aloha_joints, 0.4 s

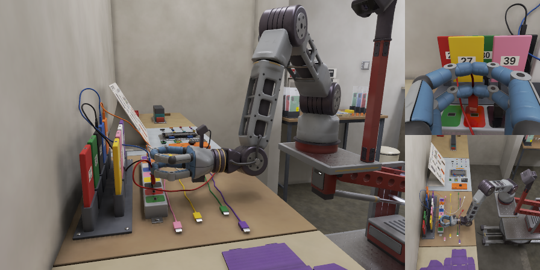R joints -37 54 107 -144 78 -102, 979 326 107, 100 4 6, 3 -100 1, 0, tips 19 -6 132, 18 5 133, -18 8 131, -18 -7 131. Torso joints 336. Base. Camera 1008 977 310, -23 -95 -21, -97 23 0
[-0.643, 0.939, 1.866, -2.518, 1.354, -1.772, 0.00, 0.019, -0.006, 0.132, 0.018, 0.005, 0.133, -0.018, 0.008, 0.131, -0.018, -0.007, 0.131, 0.336, 0.000, 0.000, 0.000]

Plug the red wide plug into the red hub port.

[-0.592, 0.933, 1.914, -2.701, 1.373, -1.698, 0.00, 0.019, -0.001, 0.129, 0.018, -0.004, 0.127, -0.018, 0.002, 0.128, -0.018, -0.001, 0.128, 0.336, 0.000, 0.000, 0.000]
